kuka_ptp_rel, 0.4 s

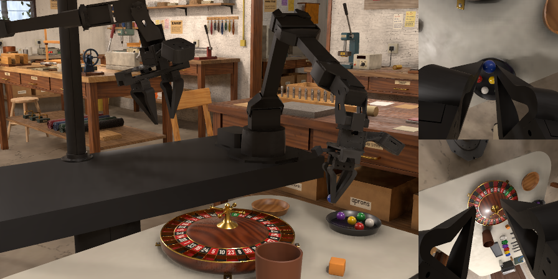R joints 62 30 53 1 86 53, 314 3 1034, 9 18 -98, -15 97 17, 38. L joints 19 29 86 11 61 67, 509 279 870, 3 -19 -98, -80 59 -14, 18. Camera 1155 -452 1198, -81 54 -22, 56 83 0

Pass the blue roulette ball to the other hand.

R: PTP_REL {A1 -4.40, A2 -6.44, A3 15.03, A4 6.90, A5 -21.64, A6 -12.88}
L: PTP_REL {A1 -1.97, A2 -4.98, A3 4.07, A4 17.34, A5 -1.34, A6 -11.80}
L: GRIP(6.2)
